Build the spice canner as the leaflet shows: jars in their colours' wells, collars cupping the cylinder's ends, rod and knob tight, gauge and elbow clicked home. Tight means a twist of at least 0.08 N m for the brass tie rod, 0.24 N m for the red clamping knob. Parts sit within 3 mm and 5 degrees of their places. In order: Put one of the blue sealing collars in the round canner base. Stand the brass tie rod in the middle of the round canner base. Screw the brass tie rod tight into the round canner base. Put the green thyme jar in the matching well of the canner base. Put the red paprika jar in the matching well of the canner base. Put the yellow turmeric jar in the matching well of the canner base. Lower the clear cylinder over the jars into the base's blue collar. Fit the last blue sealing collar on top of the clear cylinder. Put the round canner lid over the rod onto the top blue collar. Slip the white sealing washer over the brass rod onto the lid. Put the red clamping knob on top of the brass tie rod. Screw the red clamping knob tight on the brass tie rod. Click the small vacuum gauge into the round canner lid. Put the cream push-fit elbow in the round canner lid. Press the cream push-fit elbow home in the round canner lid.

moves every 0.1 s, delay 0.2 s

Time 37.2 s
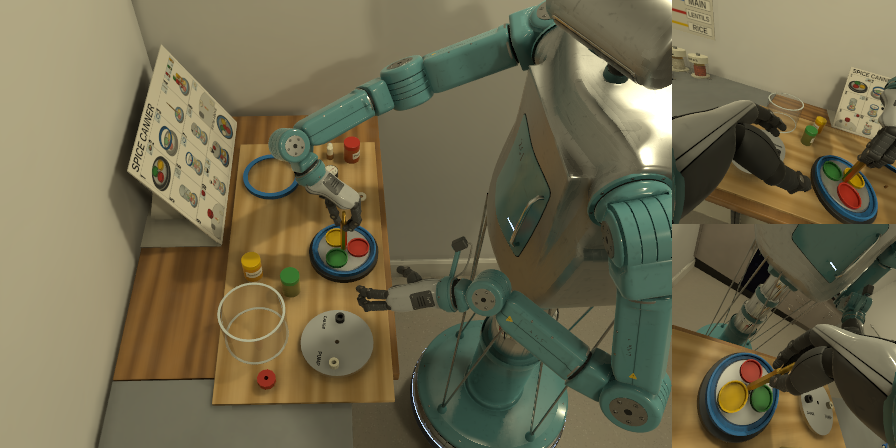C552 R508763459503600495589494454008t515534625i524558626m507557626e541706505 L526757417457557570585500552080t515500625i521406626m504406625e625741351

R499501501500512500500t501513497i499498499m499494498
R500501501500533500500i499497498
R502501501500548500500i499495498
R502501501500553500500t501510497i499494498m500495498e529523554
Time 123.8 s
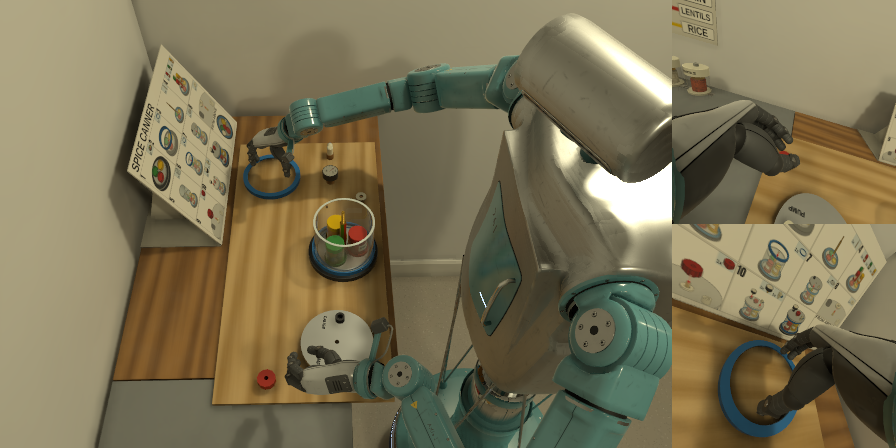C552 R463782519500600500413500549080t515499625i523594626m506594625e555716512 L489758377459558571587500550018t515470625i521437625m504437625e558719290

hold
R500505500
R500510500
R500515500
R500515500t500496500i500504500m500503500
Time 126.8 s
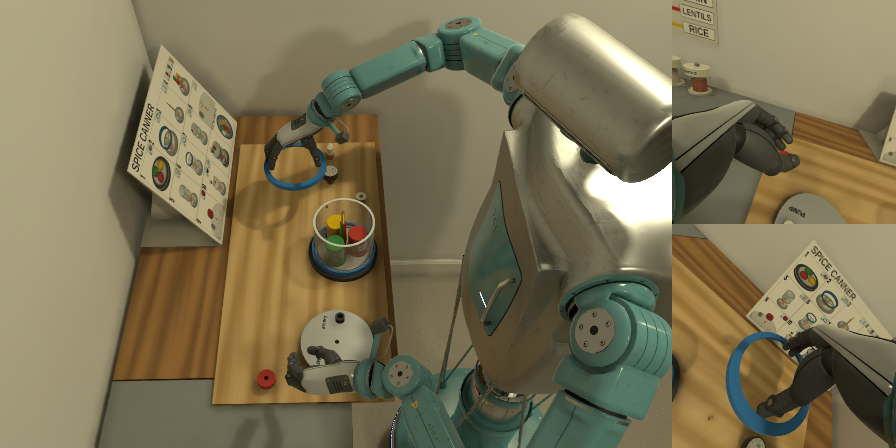C552 R482758498500600501400500495091t515497624i523604624m506603626e572699529 L489758377459558571587500550018t515470625i521437625m504437625e558720290

R523476464499479499500t500470487i501505499m499523494
R523477464500479500500t502468486i501503500
R523482464500480500500t502468485i501502500m499525493
R523489464499480499500t503467484i501503499
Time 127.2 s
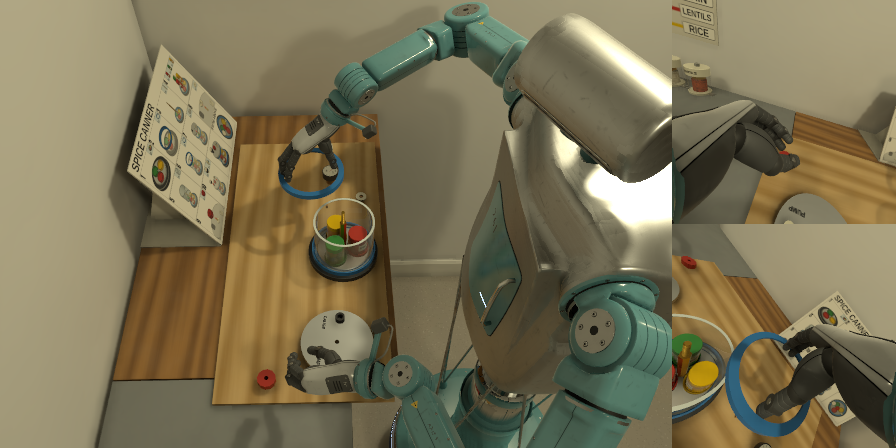C552 R493746481500600500407500463091t514495625i523602625m506602626e574692532 L489758377459558571587500550018t515470625i521437625m504437625e558720291

R524502465499480499500t502467483m498528492
R524513466500481500500t502467483i500504499m498530491
R520524474500485500500t502467482i500502499m498531490
R513530484499491500500t502466482m498532490
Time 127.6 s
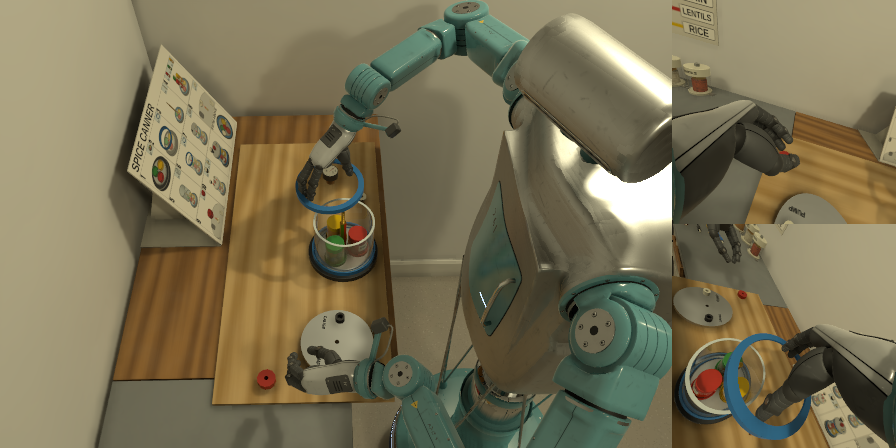C552 R503744466500600500422500438092t513493624i524600625m506600627e573694531 L489758377459558571587500550018t515470625i521437625m504437625e558720291

R506528492499496500500t503465481m499533489
R502522497t504466482i501502500m499535488
R500514500i501500500m499536487
Ri500499501m499537487
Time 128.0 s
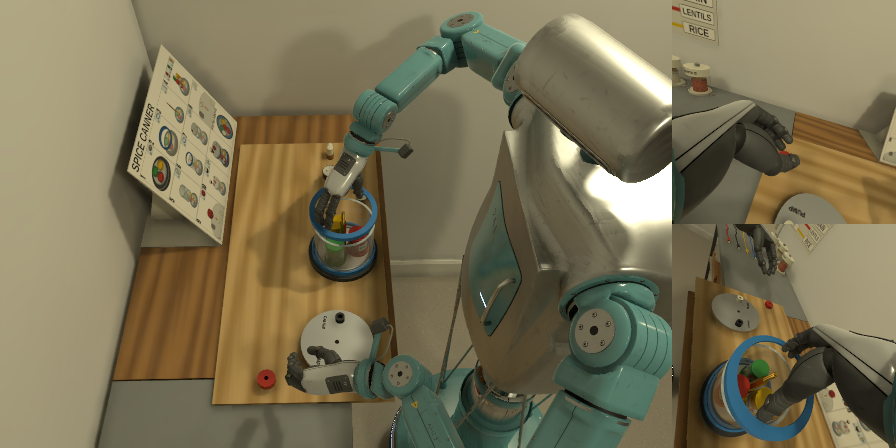C552 R508755459500600500430500429092t512493624i523600625m506599626e573700529 L489758378459558571587500550018t515470625i521437625m504437625e558720291

R500501500i500497501m499538486
Ri500502500m499539485
Ri500505499m499541485
Rt505466482i500507498m499541484
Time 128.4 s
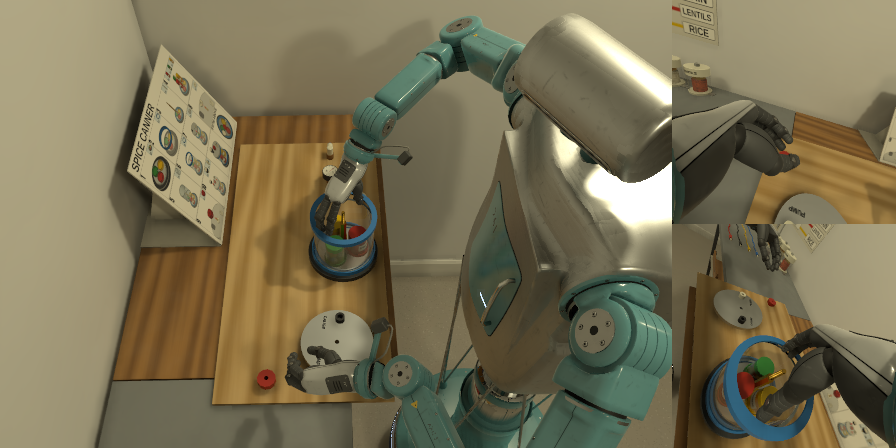C552 R508758459500600500430500429091t512493624i524598626m506599626e573701529 L489758377459558571587500550018t515470625i521437625m504437625e558720291

Ri500506498
Rt506465482i500507497
Ri501508497
Rt506465482i501509497
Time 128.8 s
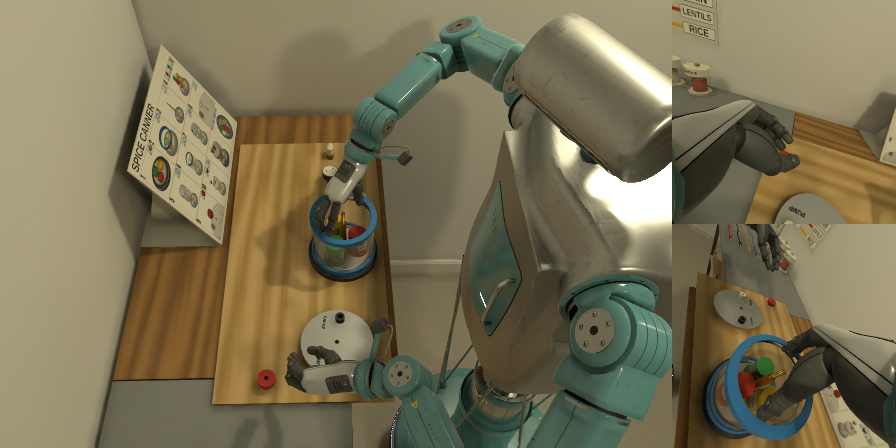C552 R508758459500600500430500429091t512494625i523600626m506600626e573701529 L489758377459558571587500550018t515470625i521437625m504437625e558720291

Rt506464482i501509497
Ri501509497
Rt506463482i501509496
Rt505463482i501509496
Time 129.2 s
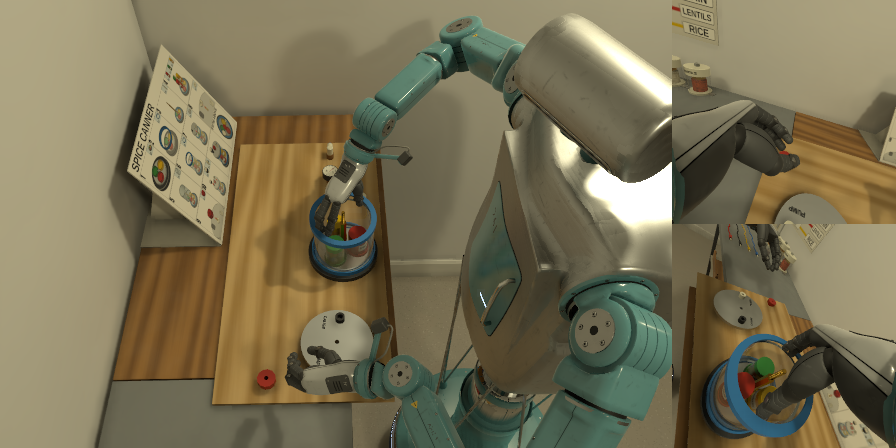C552 R508758459500600500430500429091t514496625i523602625m506602626e573701529 L489758377459558571587500550018t515470625i521437625m504437625e558720291

Rt505462482i501509496
hold
Ri501509496m498537485
Ri501509496
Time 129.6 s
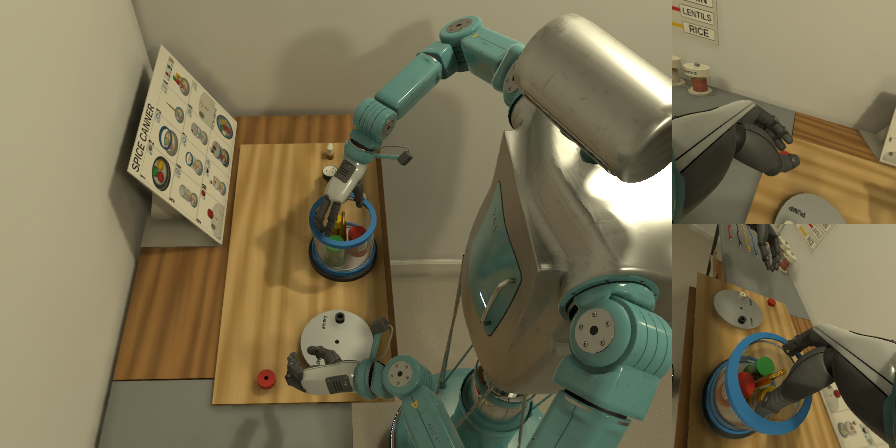C552 R508758459500600500430500429091t517498626i524604625m507603625e573701529 L489758377459558571587500550018t515470625i521437625m504437625e558720291

Rt504461481i501510496
Rt503460481
hold
Ri501510496
Rt503459480
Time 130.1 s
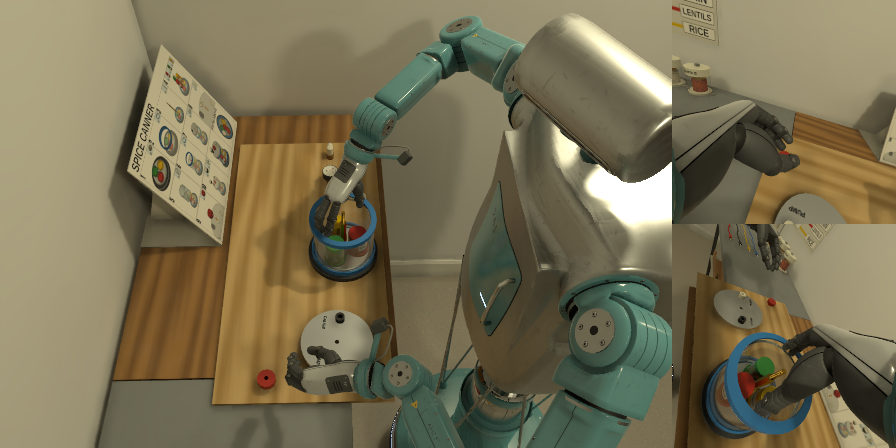C552 R508758459500600500430500429091t517498626i524605625m507604625e573701529 L489758377459558571587500550018t515470625i521437625m504437625e558720291

Rm497537485
Rm497536485
Ri501510496
Rt503458479
hold
Rt504457478
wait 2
Ri501511495
Rm497537485
hold
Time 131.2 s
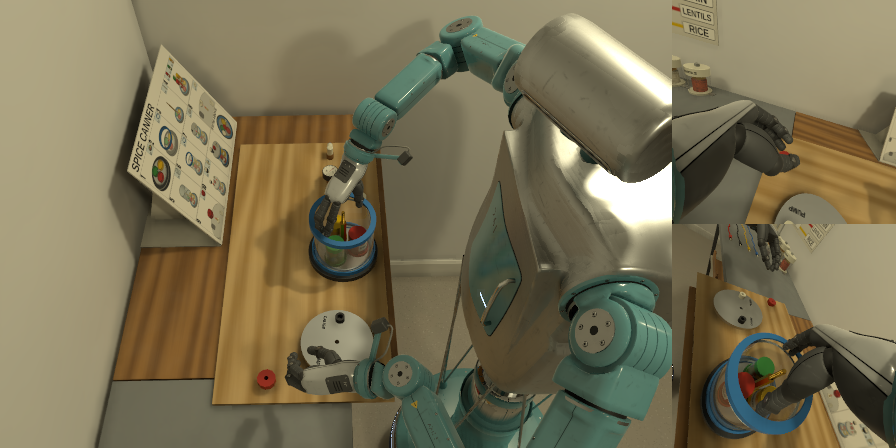C552 R508758459500600500430500429091t516498626i524605625m507604625e573701529 L489758377459558571587500550018t515470625i521437625m504437625e558720291

Ri502512495
R501500501499499499500t505457478
R501501503497499497500
R501502504495500497500m496537485
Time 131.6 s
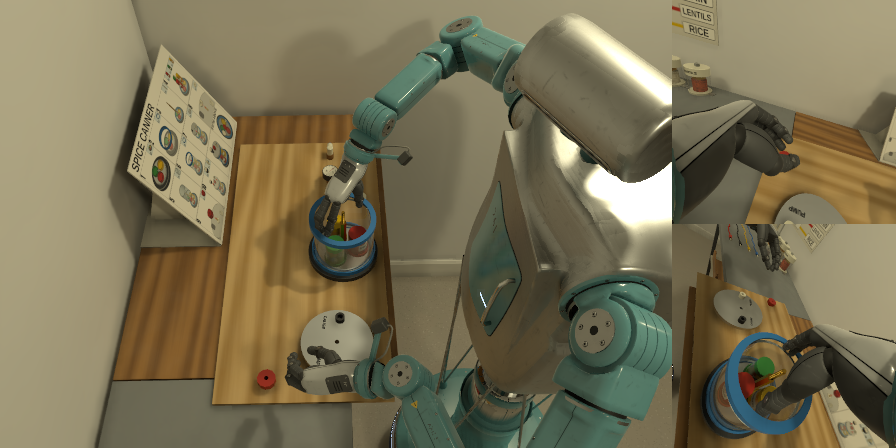C552 R508758459500600499430500428091t516498626i524605625m507604625e573700529 L489758377459558571587500550018t515470625i521437625m504437625e558720291

R501505503
R500507501
R500508499
R500507499
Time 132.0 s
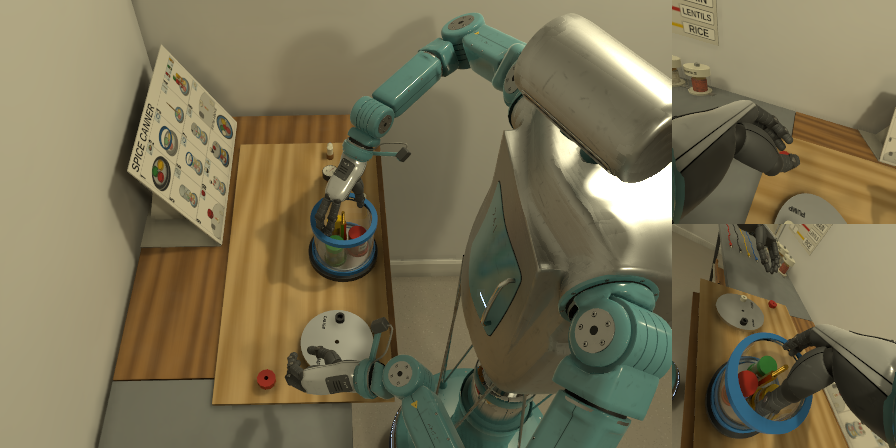C552 R508760460503600495430498428091t516498626i524605625m507604625e574700530 L489758378459558571587500550018t515470625i521437625m504437625e558720291

Ri502512494
Rt505457477
hold
Ri502513494
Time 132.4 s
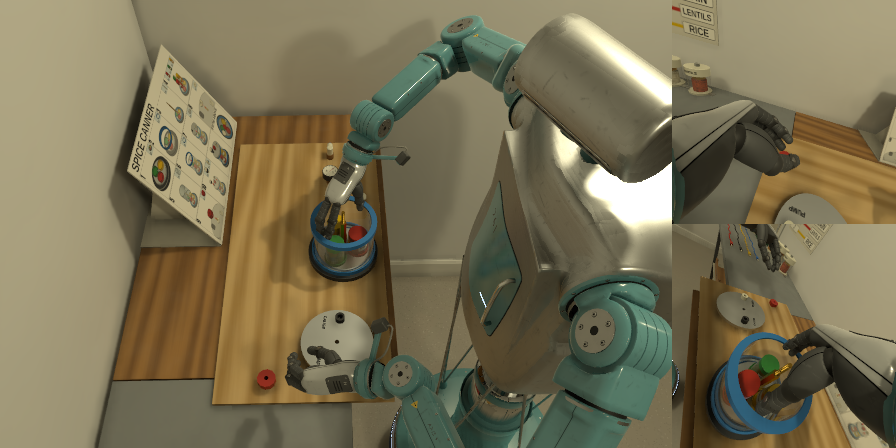C552 R508761460503600495430498428091t516498626i524604625m507604625e574701529 L489758377459558571587500550018t515470625i521437625m504437625e558720291

Rt503471488i502507497m498523492
Rt500491497i501497500m499502499
Rt499497498i500496500m500497499
Rt499499499i500496500m500495500
Ri500500499m500494500
hold
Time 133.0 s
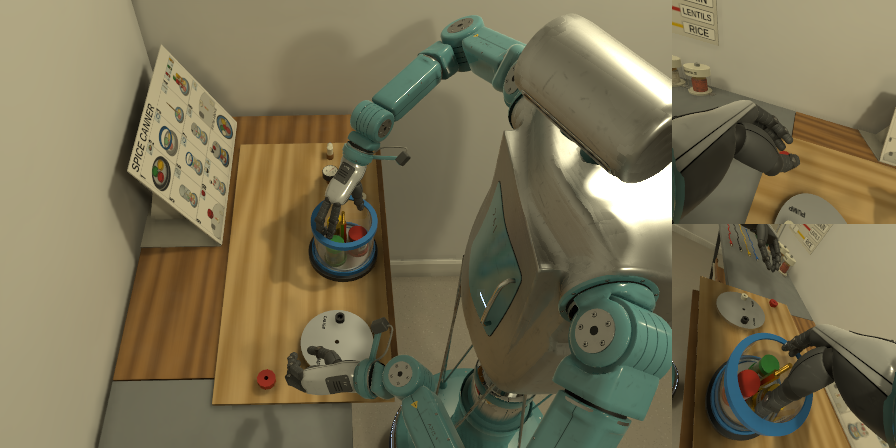C552 R508761460502600495430498428090t516496625i524600626m506602625e574701529 L489758377459558571587500550018t515470625i521437625m504437625e558720291

Rt500499500i500506498
Rt500518502i500497500m500490500
Rt501538500i499487502m500481499
Rt500498499i501505498m500501501
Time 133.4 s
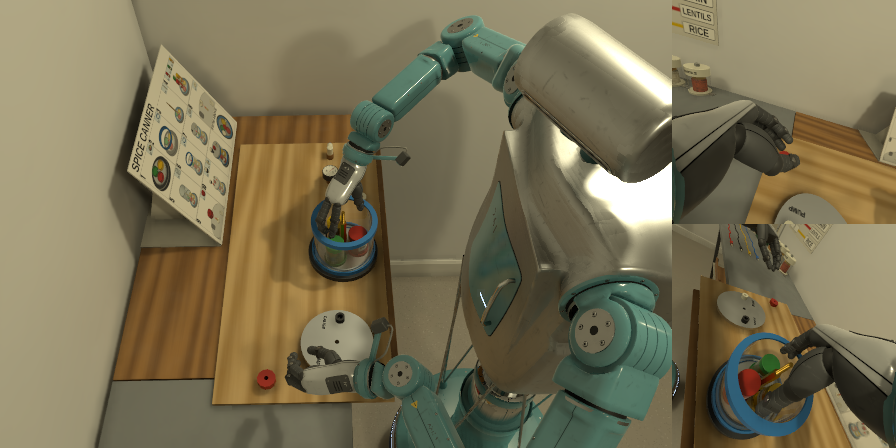C552 R508761460503600495430498428084t515497625i523596627m506596625e574701529 L489758377459558571587500550018t515470625i521437625m504437625e558720291

Rt500487497i501510497
hold
hold
Ri500505498
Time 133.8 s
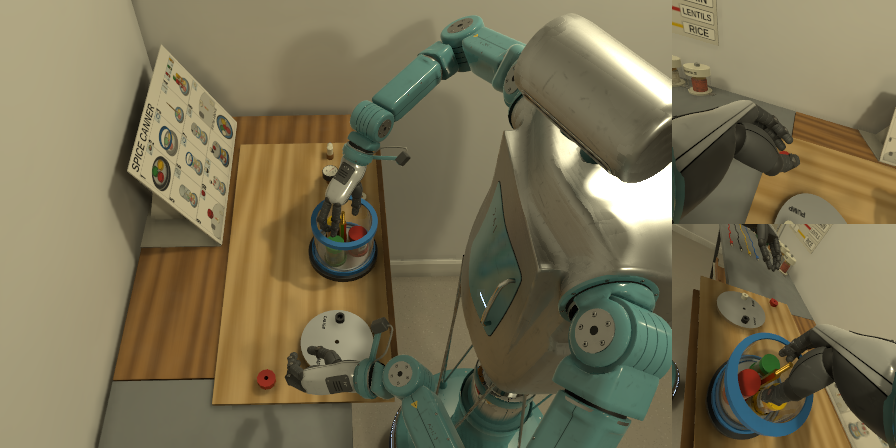C552 R508761460503600495430498428074t516504626i523593628m506593626e574701529 L489758377459558571587500550018t515470625i521437625m504437625e558720291

Ri500505498
Rt500511501i500504499m500495499
Rt499500500i501508497m500500499
Rt500498500i501504498
R500497500i500503498m500503500 L500498498500499500500
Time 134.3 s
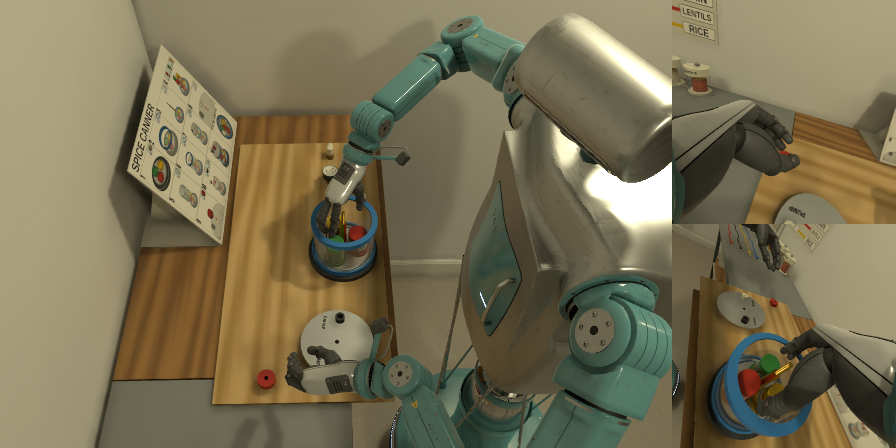C552 R508761460503600495430498428076t515503625i523596627m506593625e574701529 L489758377459558571587500550018t515470625i521437625m504437625e558720291

R500490500 L501495494500497500500
R500480500t500504500i500499498m500496500 L501489487500493500500
R500471498500499500500t500510500i501497498m500490500 L502482480500488500500
R499467490500494500500t500512500i501501499m500488500 L502477474500484500500
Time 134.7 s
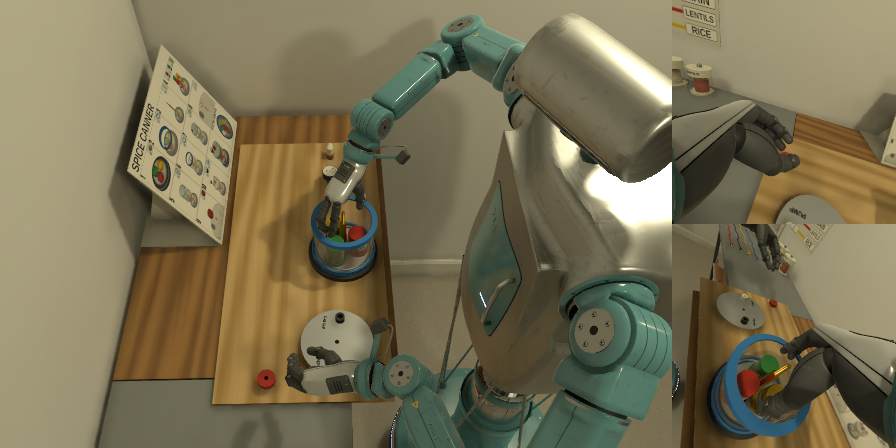C552 R508759460503600495430498428082t515499624i523595627m506595625e574699530 L489756376457558569585500553018t515470625i521437625m504437625e559719289

R497470473500485500500t500511500i500510498m500488500 L502475472500483500500e502494494
R496478458500477501500t500511500i500510499m500488500 L501477475500485500500e500494496
R497490451500473501500t500510500m500493500 L500483481500488500500e499496498
R498503450501473501500t500508500i500502500m500495500 L500490488500492500500
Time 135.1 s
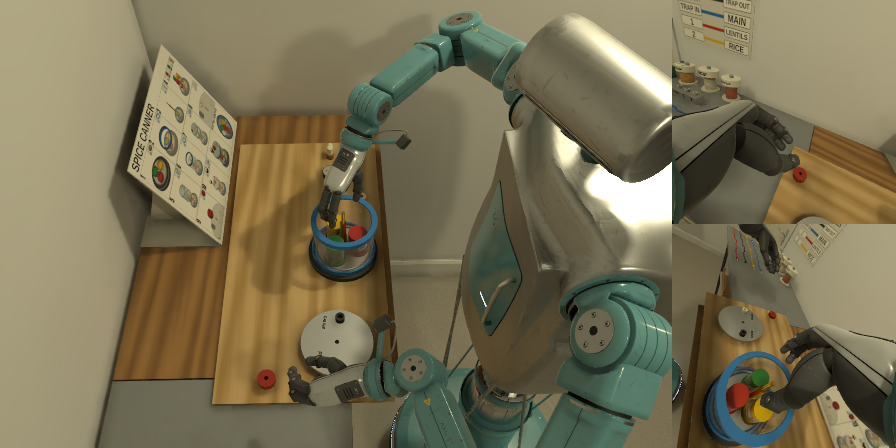C552 R508746453503600495441498419065t515511625i524600625m506581625e566702526 L489747365443558558571500570018t515470625i521437625m504437625e561717287

R499514450501473501500t500502500m500497500 L500495495
R500521449500473501500t500502500
R500524449500472501500t500504499i500495501m500498499
R499524450500472502500t501517497i499488503m500493498
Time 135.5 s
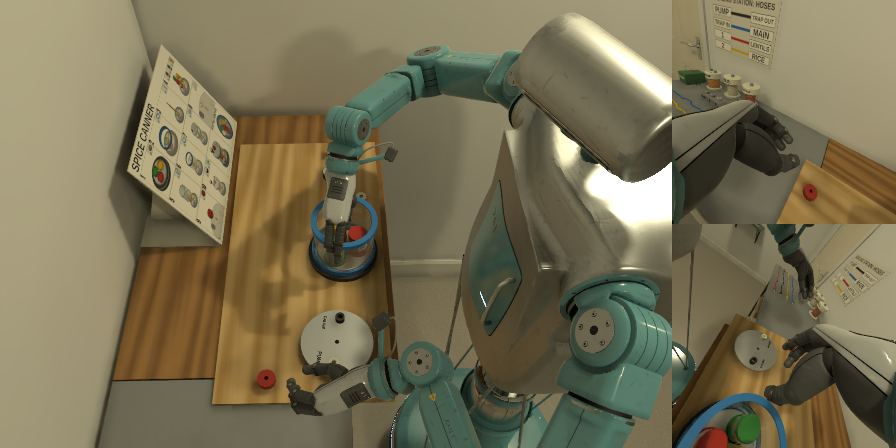C552 R507748432503600498478499403055t515519625i524604625m506574625e549712510 L489743360437558553564500577018t515470625i521437625m504437625e560716287

R498525451500473502500t499500500i500498500m500500501 L500500500
R498528453500473501500t499497501i500496499m500501501
R496530455500473501500t499492501i500494498
R494532457500473502500i500491499
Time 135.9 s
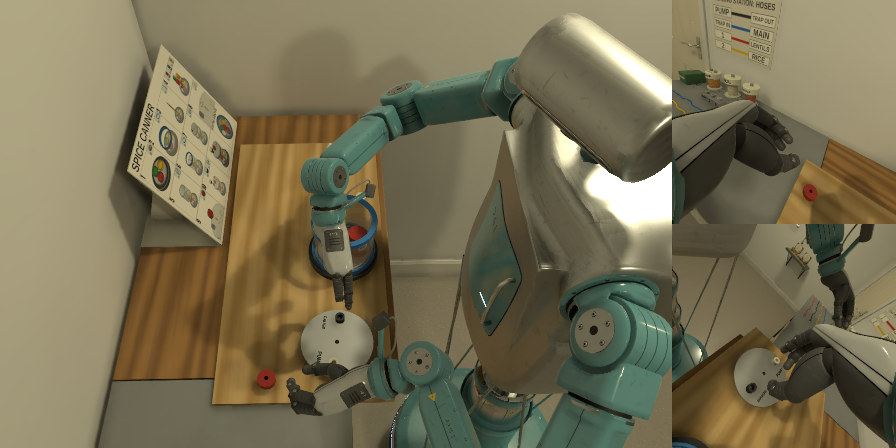C552 R506758413502600499513499401039t516529623i523596627m506570624e540717494 L489743360437558553564500577018t515470625i521437625m504437625e560716287

R493534460500474502500i500489500
R493531466500477502500i500488500
R495523476500483501500i500488500
R496513486500490501500
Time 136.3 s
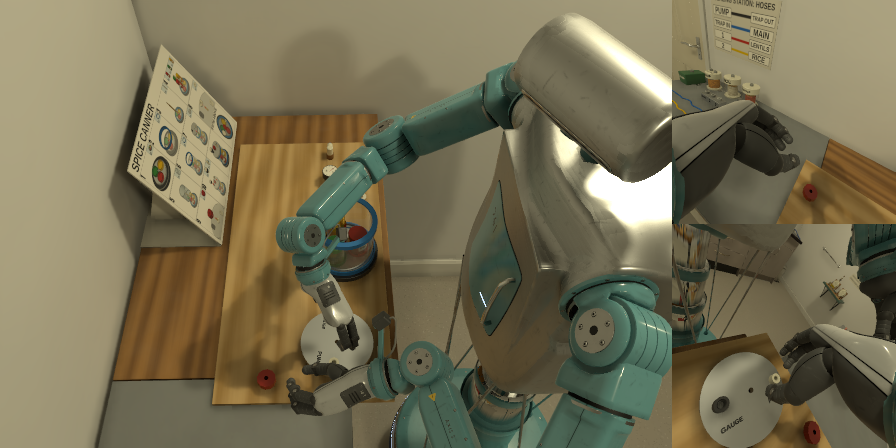C552 R503773393501600500554499416044t515521624i523586625m506573625e531718463 L489743360438558553564500577018t515470625i521437625m504437625e560716287

R498506495500495501500t502517497i500495500m500492498
R499503498t500499500i500499500m500501500
R499501500t500501500i500498500m500499500
Rt499491501i500498500m500504501
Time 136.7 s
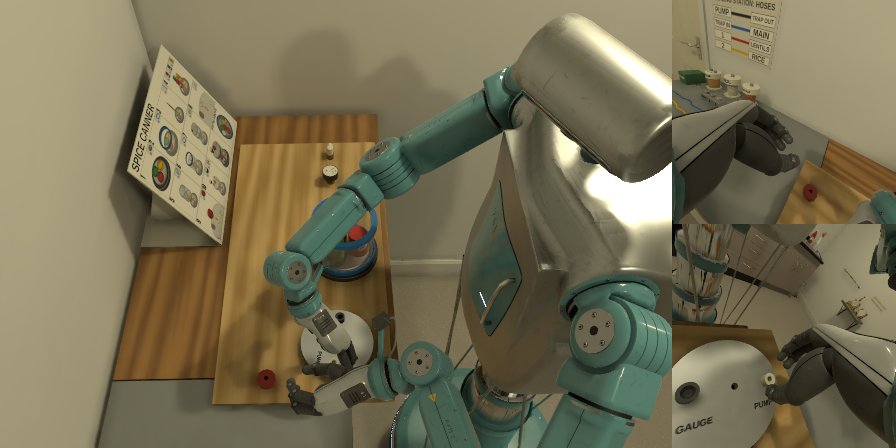C552 R502778388501600500565500424030t516527623i523576625m506570624e530717454 L489743360438558553564500577018t515470625i521437625m504437625e560716287

hold
hold
R500505500m500501500
R500510500
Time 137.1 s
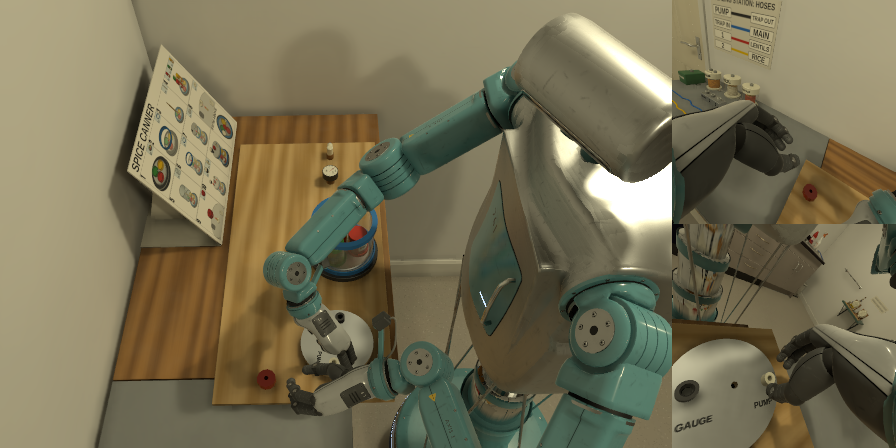C552 R502778388500600500565500424037t515521624i523574625m506573625e530717454 L489743360438558553564500576018t515470625i521437625m504437625e560716287

R500513500
R499514500
R500513500e500500495
R500509500e499498498
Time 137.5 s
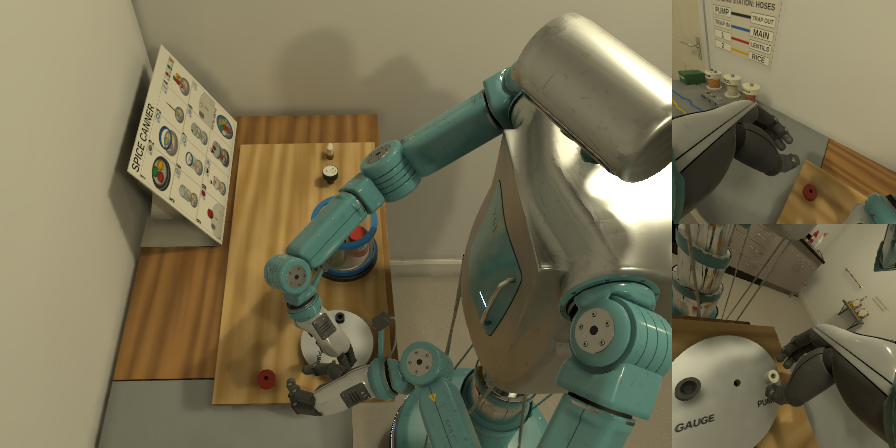C552 R502782388500600500565500424038t515520624i523574625m506573625e531718452 L489743360438558553564500577018t515470625i521437625m504437625e560716287

R500504500
hold
hold
Rt500504500i500495500m500495500
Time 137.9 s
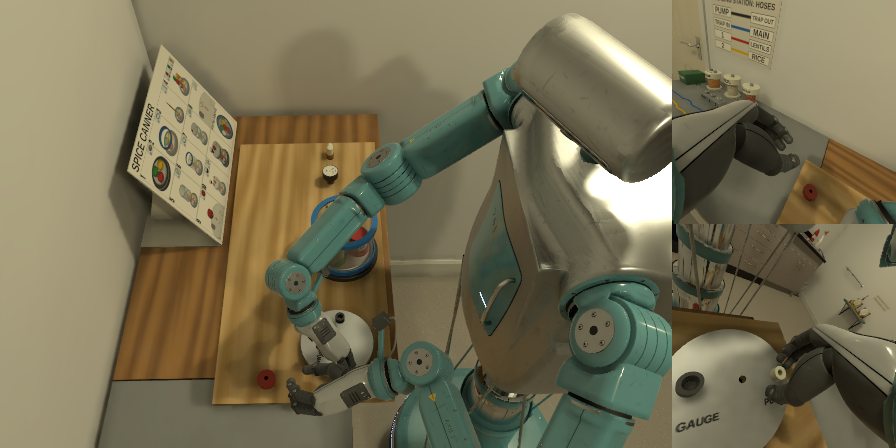C552 R502785388500600500565500424038t515520624i523574625m506573625e530717451 L489743360438558553564500577018t515470625i521437625m504437625e560716287

hold
Rt500504500m500495500
Rt500504500i500495500m500495500
Ri500495500m500495500
Rt500504500m500495500
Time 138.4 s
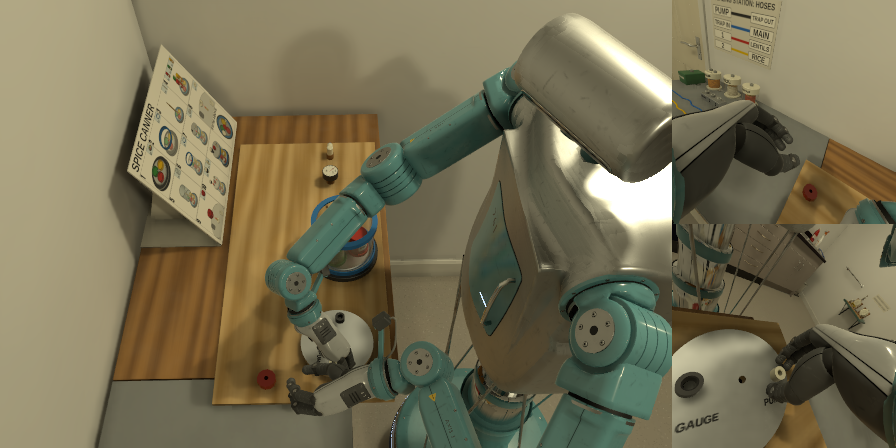C552 R502785388500600500565500424030t515523624i523569625m506568625e530717451 L489743360438558553564500577018t515470625i521437625m504437625e560716287

Rt500504500i500495500m500495500
Rt500504500i500495500m500495500
Rt500504500i500495500m500495500
Rt500504500i501500500m500501500
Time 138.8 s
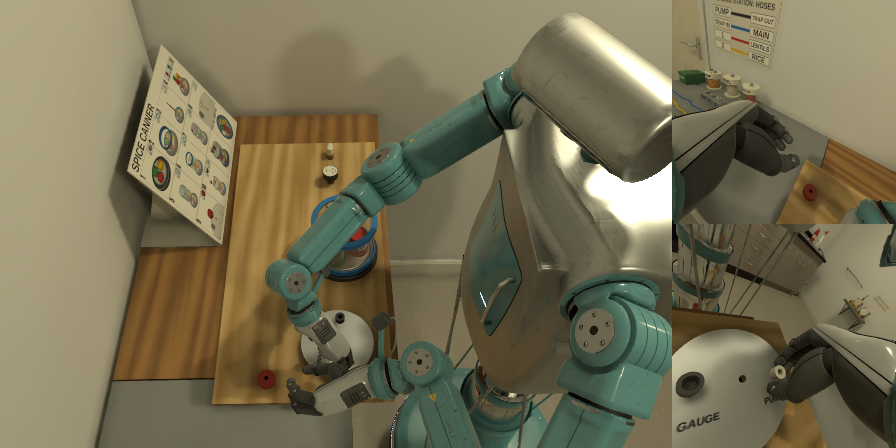C552 R502785388500600500565500424022t515526624i523564625m506563625e530717451 L489743360438558553564500577018t515470625i521437625m504437625e560716287

R499501500t500504500i500501500m500502500
Rt500504500
Rt500505500
Rt500505500
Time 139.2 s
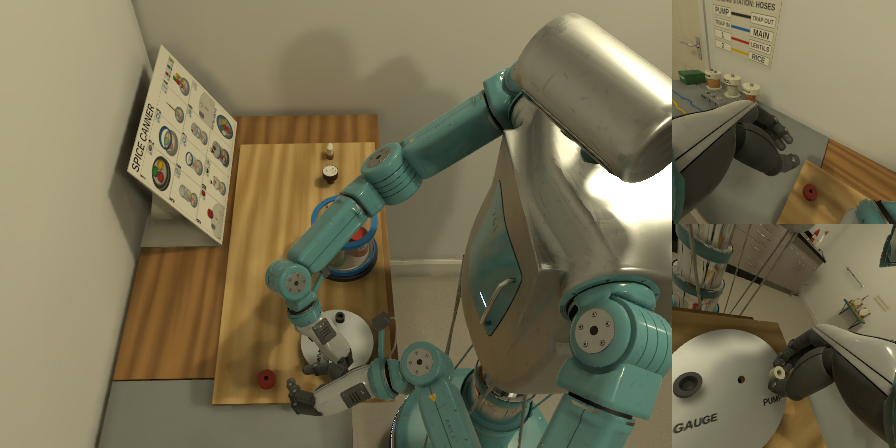C552 R502785388500600500565500424016t515531624i524562626m506562625e530717451 L489743360438558553564500576018t515470625i521437625m504437625e560716287

Rt500505500
Rt500504499i500496499m500497499
Rt501511496i499492497m500493497
Rt502518493i498488496m499490496
Rt502518493
Rt502518493
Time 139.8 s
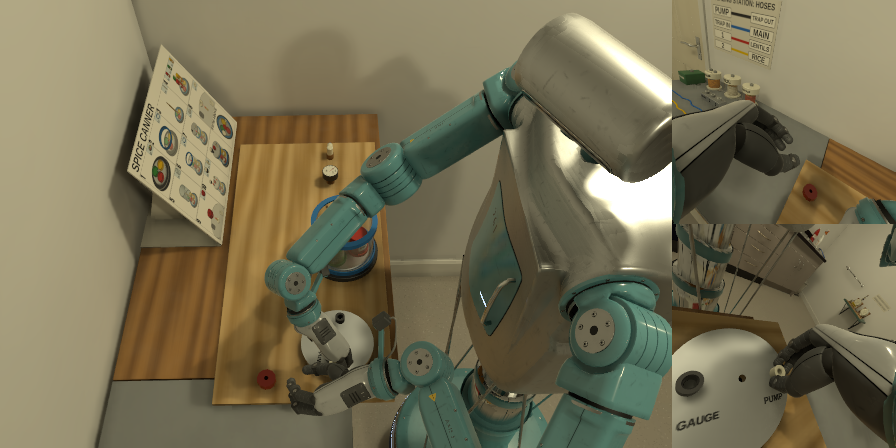C552 R502785388500600500565500424011t515535624i524562625m506560625e530717451 L489743360438558553564500577018t515470625i521437625m504437625e560716287

Rm500492497
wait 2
R500501492
R498501484e497491482
R496501476500502500500e497486473
R493501474500505500500t500519493m500496498e502487469
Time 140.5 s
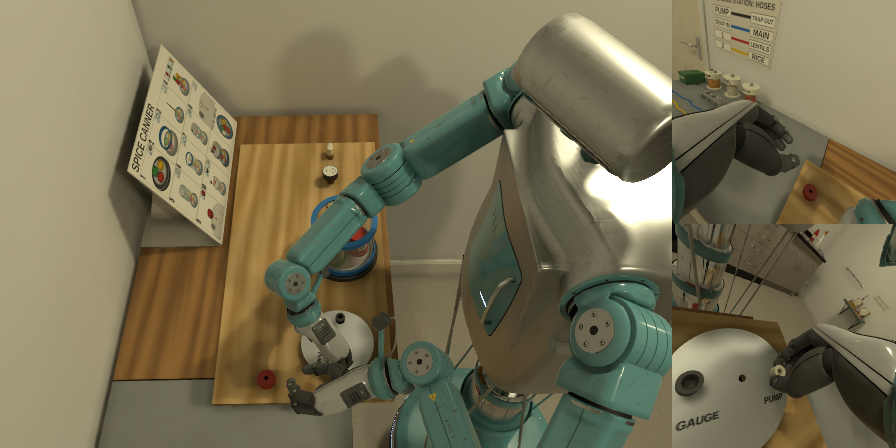C552 R502785386501600500565500424011t516534624i524561625m506558624e530716448 L489743360438558553564500576018t515470625i521437625m504437625e560717287

R487501483499513501500e502495486
R482501495499521501500e499502509
R478501505500527501500
R477501510500529500500
